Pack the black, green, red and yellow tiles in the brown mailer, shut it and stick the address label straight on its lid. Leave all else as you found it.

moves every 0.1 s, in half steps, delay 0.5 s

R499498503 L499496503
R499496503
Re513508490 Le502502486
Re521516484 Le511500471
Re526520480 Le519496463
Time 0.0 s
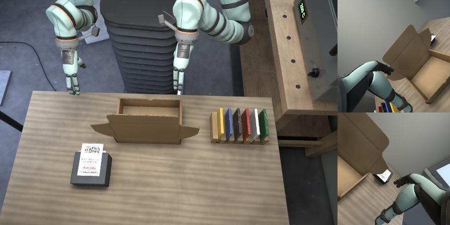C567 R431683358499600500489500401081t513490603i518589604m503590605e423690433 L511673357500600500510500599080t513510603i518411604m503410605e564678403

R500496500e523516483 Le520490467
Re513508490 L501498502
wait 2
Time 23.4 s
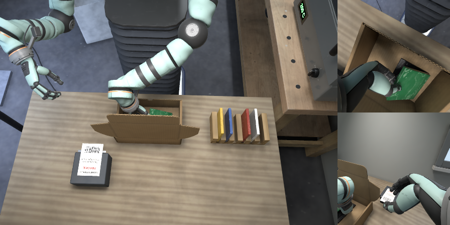C567 R419674345564576492497491400028t513519604i517559605m503560605e402691427 L486729339580553473555416498004t512469604i516452605m504452605e519657385

L499504503500500535500t504484494m500510495
L499504503501500537500
L500504504503500536500
L502504504504500538500
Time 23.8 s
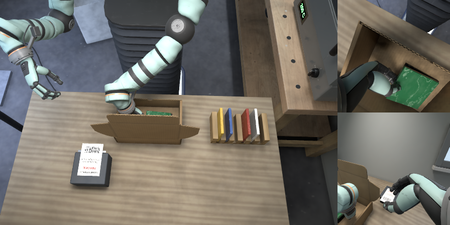C567 R418674345564576492497491400028t513519604i517559605m503560605e402691427 L482735340578556472558418498005t512468604i519451606m504450606e513658388

L504500500502500539500t507481493
L509496500501500532500t502490496i500505498m500502499
L507498501502500523500t502493498i500502500m500499501
L504500500500500515500t502494498i500502500
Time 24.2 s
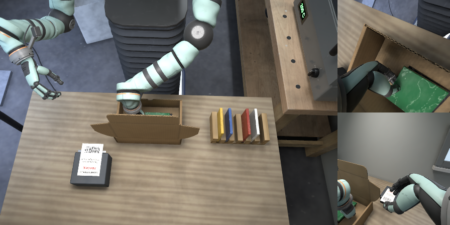C567 R419674345564576492497491400028t513519604i517559605m503560605e402691427 L481737340562573472576435498008t510469604i518449606m504448607e528659384

Lt501504502i500495502m499498502
Lt501501502m499502501
hold
Lt501501500i500502499m501500500
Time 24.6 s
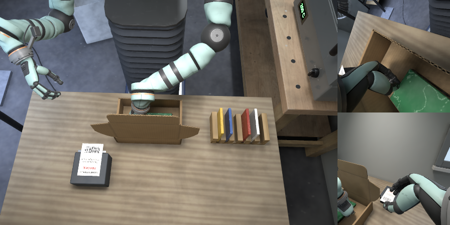C567 R419674345564576492497491400028t513519604i517559605m503560605e402691427 L480737340542587473590456498000t512463602i517458603m504457603e541661384

L500500500t501502500i500502499m500498500
L489494500t501505500i500499500m500495500
L487472501t501508500i500494500m500493500
L495442502501500502500t500509500i500493500m500493500
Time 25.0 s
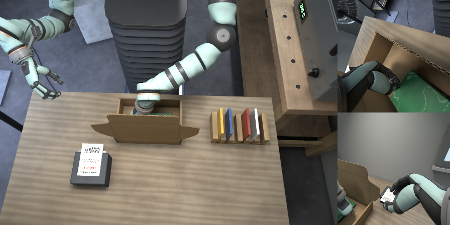C567 R419674345564576492497491400028t513519604i517559605m503560605e402691427 L480737340536589473593462498000t512464603i518454605m503455605e544662384

L517424503500500504500
L546418506501500508500
L568420505500500511500
L579426504501500513500
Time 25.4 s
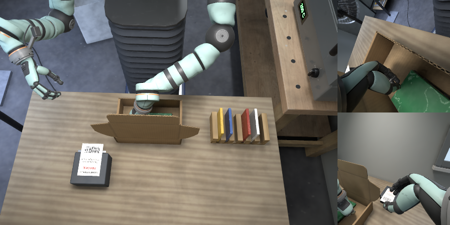C567 R419674345564576492497491400028t513519604i517559605m503560605e402691427 L479737340536589473593462498000t512466604i518454605m503454605e543662384

L587438503502500514500
L594450500502500514500
L601466496502500514500
L605482495501500517500
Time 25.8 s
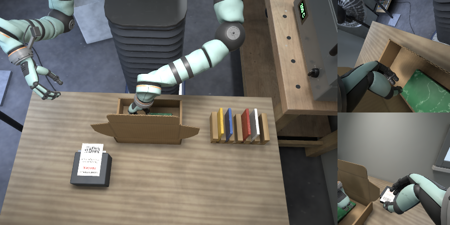C567 R418674345564576492497491400028t513519604i517559605m503560605e402691427 L482722340533591473594466498014t512474604i518448605m503447605e552656381

L607490494501500517500
L606496492501500517500
L606498492500500515500
L604498493500500515500
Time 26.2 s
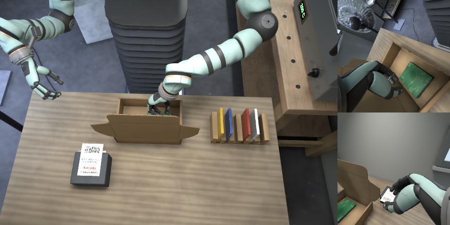C567 R419674345564576492497491400028t513519604i517559605m503560605e402691427 L500709340523594473597476497015t512475604i518447605m503447605e574649386

L604496493501500517500
L604498493501500517500
L603498491500500515500
L603498491500500515500
